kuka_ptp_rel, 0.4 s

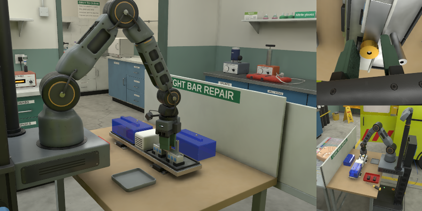R joints 11 33 120 0 26 -123, 437 -72 93, 0 0 -100, 92 38 0, 34. Torso joints 581. Base. Camera -241 -951 513, 57 79 -23, 81 -58 2

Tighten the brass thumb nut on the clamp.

PTP_REL {A1 0.03, A2 -0.07, A3 0.01, A4 0.13, A5 0.05, A6 -19.36}
GRIP(19.7)
